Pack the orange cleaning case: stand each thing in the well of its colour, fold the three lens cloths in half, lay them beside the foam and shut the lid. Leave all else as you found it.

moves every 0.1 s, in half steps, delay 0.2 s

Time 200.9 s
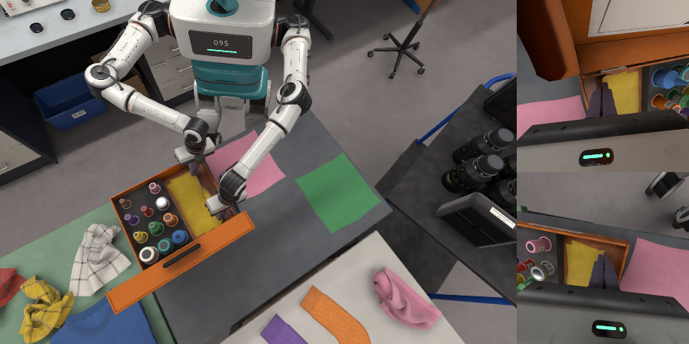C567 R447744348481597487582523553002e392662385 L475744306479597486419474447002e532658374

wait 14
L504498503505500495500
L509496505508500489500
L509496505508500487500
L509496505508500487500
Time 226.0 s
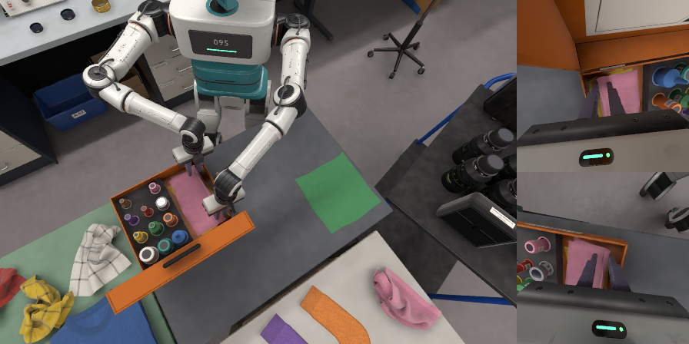C567 R448742349485598491582518554028e390663386 L475742307484598489418481446020e530661374

R504470503 L502476500
R502464502500500498503 L502472502502500498500
R500458500502500498500 L507468505
R496454497503500496511 L509464505502500498503
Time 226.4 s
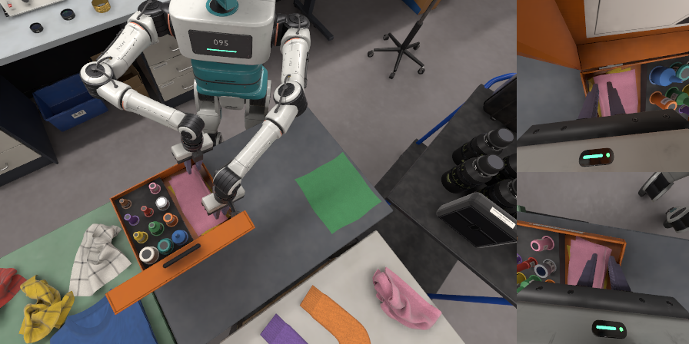C567 R448736349486599491583517554028e389661386 L476737307485598490418482446020e529659374

R491454495505500495500 L517464508503502496500
R483460494505500493507 L521466511503502496507
R483464492505500493500 L525470511503502496500
R483468492505500493504 L527474512503502496503
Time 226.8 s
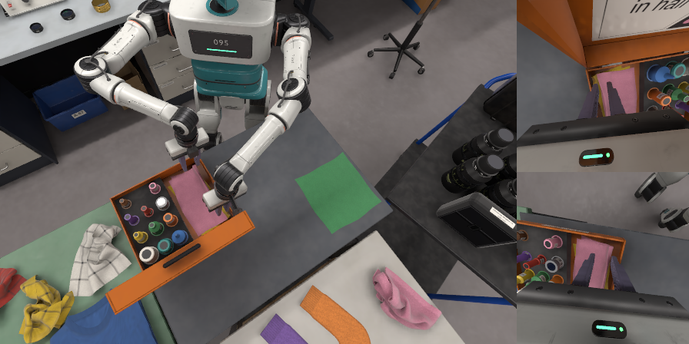C567 R447728349490599493583513554046e387657387 L478731308487599491417484447024e531655374

R485474492505500493500 L527478512503502496500
R487482492 L523480509
R495490495502500498500 L513488506502500498500
hold
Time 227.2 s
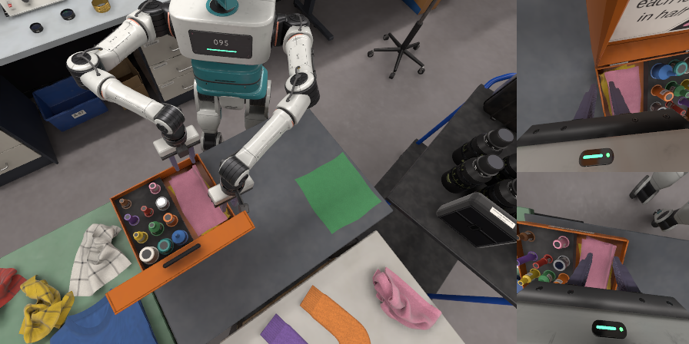C567 R443721347495600497583506555050e383655390 L485725311489599493416487447030e538650375

hold
hold
L521500509500500498503
L542500518502500498507
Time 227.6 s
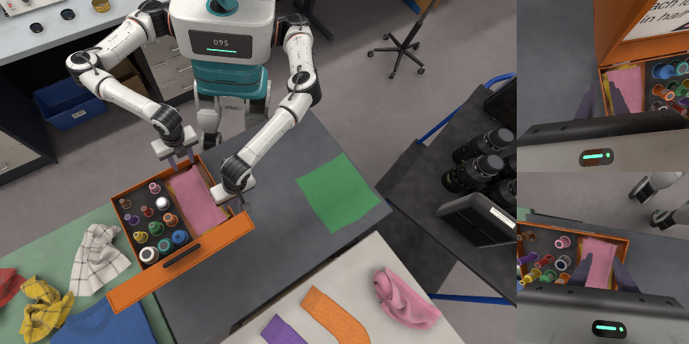C567 R443720347496600497584505555050e383655390 L485724311490599493416488447030e538649375

L558500522502500498500e555478511
Re500492502 L563502524503500496512
L567500529503500496500
L574500532503500496506
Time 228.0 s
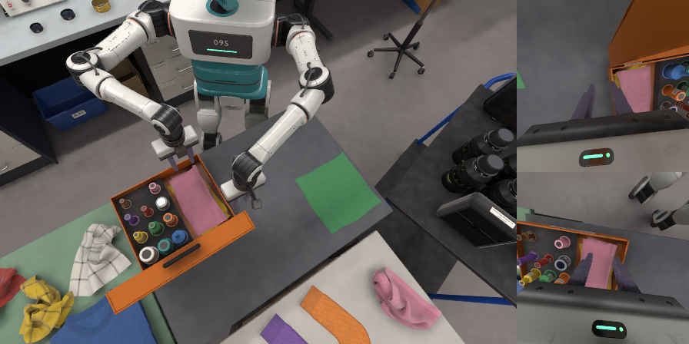C567 R443721347496600497583505555050e383656390 L495724315491599494416490447042e546647376

L584502533503500496500
L590504534505500495507
L590510538
L590514538503500496506
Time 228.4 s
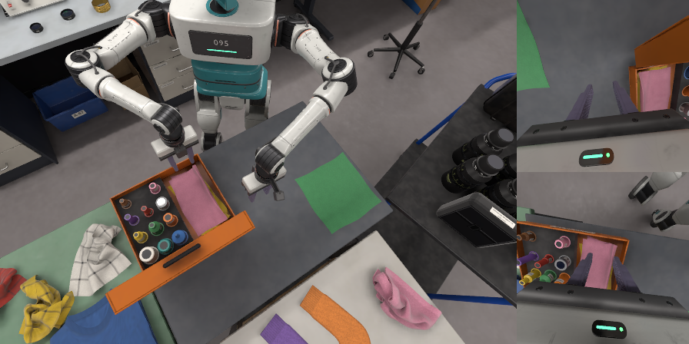C567 R443720347496600497584505555050e383654390 L515725323495600496415493447055e565643382

L592518538503500496500e566498539
L592520538503502496506e561500540
L590522540504502497500e565516543
L590524538503500496506e565530543
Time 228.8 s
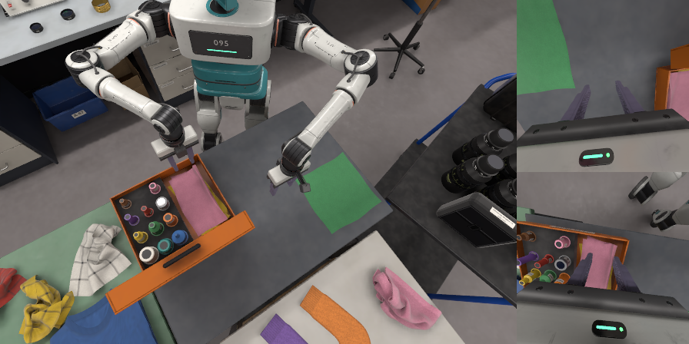C567 R443721347496600497584505555050e383654390 L532728330496600497415496447067e577642389

L588524536503500496500
L584522535503502496505
L576520532e547530544
L569520529502500498500e541532542
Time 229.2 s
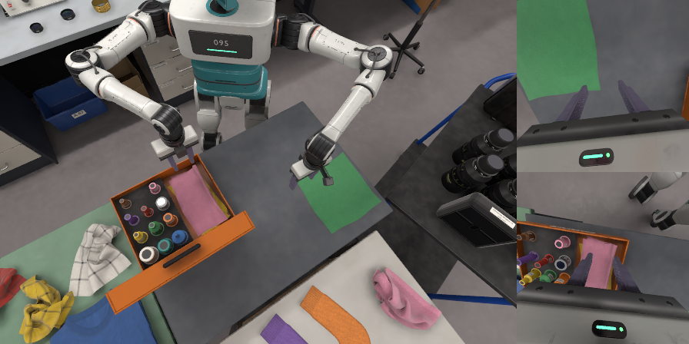C567 R443720347496600497584505555050e383654390 L552733338499600499415498448078e591647399

L559528524
L546536518
L531540512500500498500
L519542507
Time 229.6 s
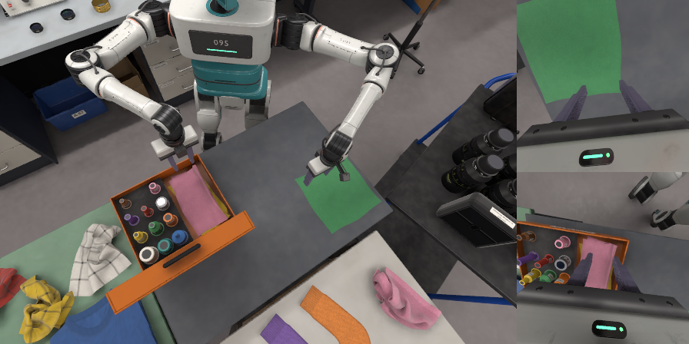C567 R443720347496600497584505555050e383654390 L567740344499600500414499448078e601654409

L510538503
L504532503
L500524500
L500518500
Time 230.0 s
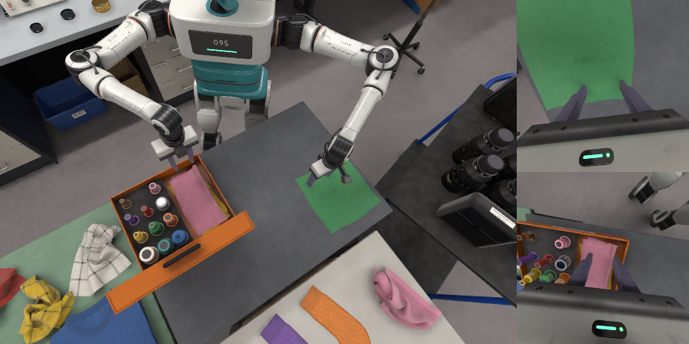C567 R443720347496600497584505555050e383654390 L570747345500600500414500448078e602657410

L500510498
hold
R500500500
hold
L500502500
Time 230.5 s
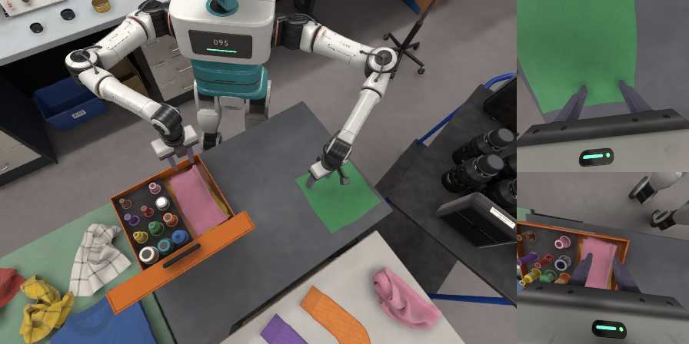C567 R443720347496600497583505555050e383654390 L570750345500600500414500448078e602658409

L496502501
L490502503
L483502504
L477502505500500500503
L473502507
L471502508502500500503
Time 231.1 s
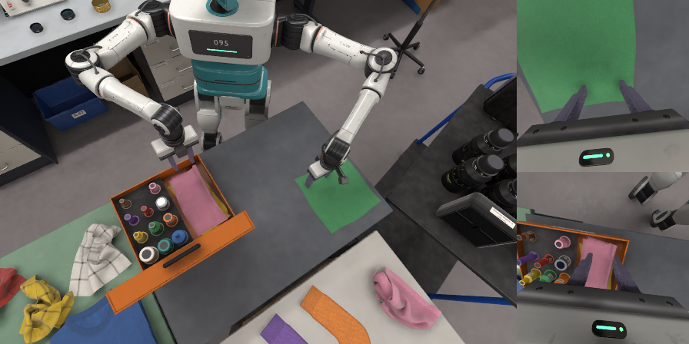C567 R443720347496600497584505555050e383654390 L568750346500600499415500448078e601658408

L471502508502502500503
L469504508502502500503
L469504508500500500497
L473504509
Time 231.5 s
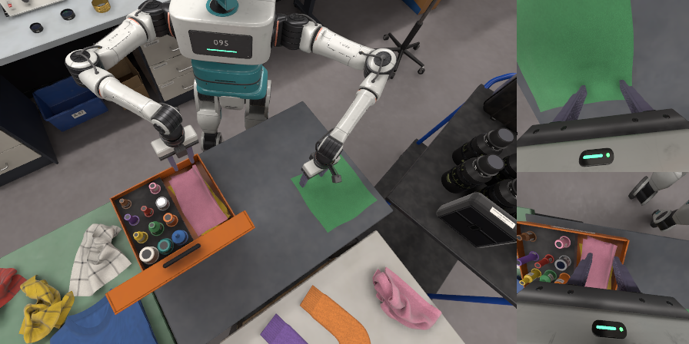C567 R443720347496600497584505555050e383654390 L563750347501600500414500448081e600657407

L483504508502502502503
hold
L496504503502500500500
hold
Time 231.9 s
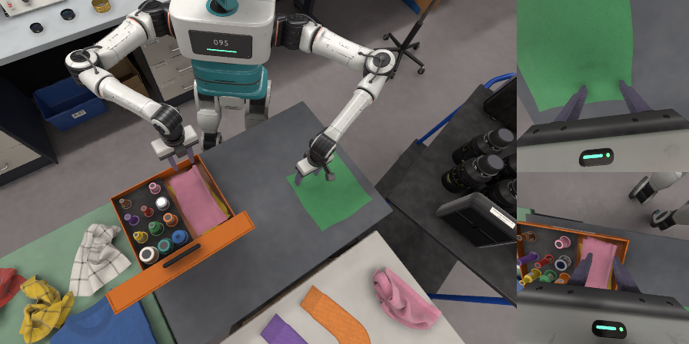C567 R443720347496600497584505555050e383654390 L558750348500600499414500448078e600657406

hold
hold
L489504505
L479504507
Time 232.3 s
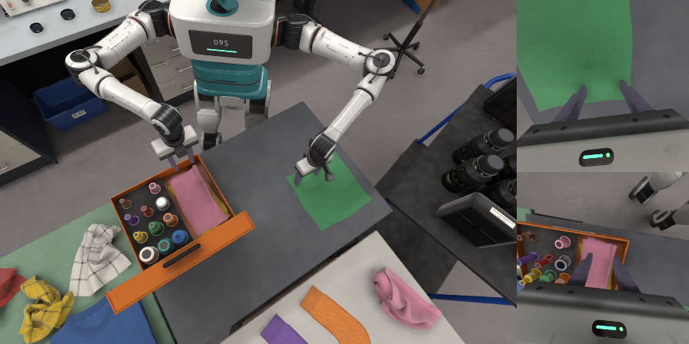C567 R443720347496600497584505555050e383654390 L558750348500600499414500448080e600657406

L471504508
L468504510
L464504509
L462504511
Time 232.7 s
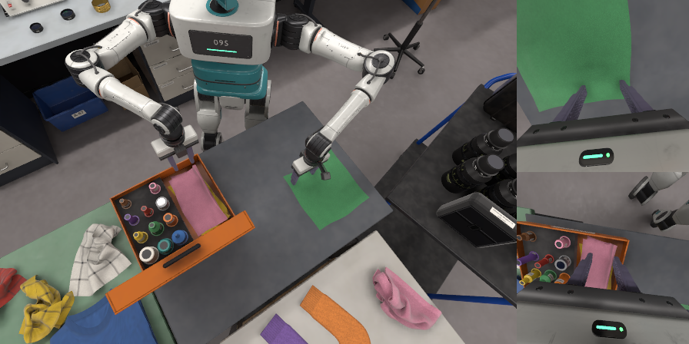C567 R443720347496600497584505555050e383654390 L554750349500600499415500448080e599657405

L462504511
L462504511
L462504511
L462504511
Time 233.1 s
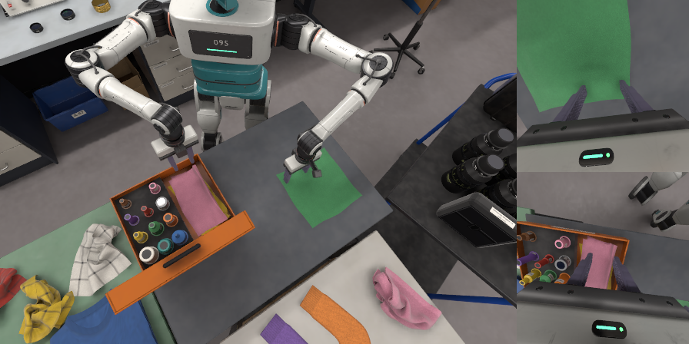C567 R443720347496600497584505555050e383654390 L547750351500600499415500448080e596657402

L464504509
L471504508
L481504508
hold
